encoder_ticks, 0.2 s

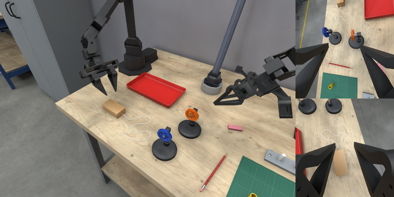R joints 16 5 108 41 53 95, 439 -248 144, 16 59 -79, 98 -19 6, 38. L joints 48 -8 113 21 39 120, 316 120 204, 25 -60 -76, -95 0 -31, 66. Camera 754 192 537, -60 -48 -64, -62 78 -2
2233,2104,3277,2516,2651,3124,38,2593,1955,3329,2285,2487,3409,66

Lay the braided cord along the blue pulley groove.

2244,2201,3172,2518,2706,3071,35,2593,1955,3329,2285,2487,3409,66
